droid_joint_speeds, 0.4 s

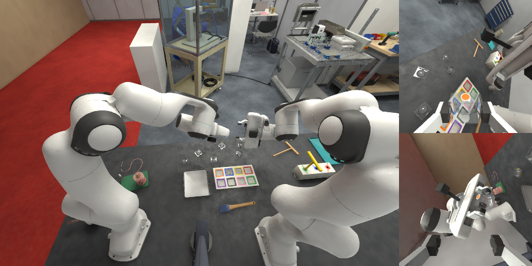R joints -41 4 37 145 85 90 -32, 480 -180 1110, -1 100 0, -44 0 -90, 70. L joints 4 15 45 125 106 16 -81, 481 -89 1063, 21 -79 -58, -50 -60 63, 39. Camera -82 4 1730, 65 4 -76, 6 -100 0

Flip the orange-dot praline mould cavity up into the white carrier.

[0.08, 0.00, 0.06, 0.00, 0.12, -0.08, 0.00, 0.12, -0.15, -0.16, -0.08, 0.15, 0.49, 0.73, -0.89, 0.99]
